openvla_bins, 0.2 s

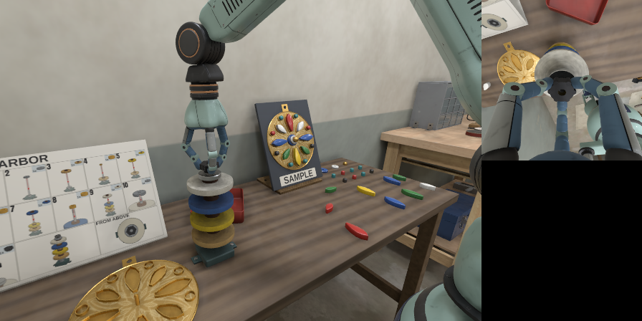R -73 10 550, 2 95 32, 97 6 -22, 31, tips 0 -23 145, 20 12 145, -20 12 145. Base. Camera 440, -1 -94 -33

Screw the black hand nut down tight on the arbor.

129 128 128 128 133 130 28 128 128 128 128 128 128 128 128 128 128 128 128
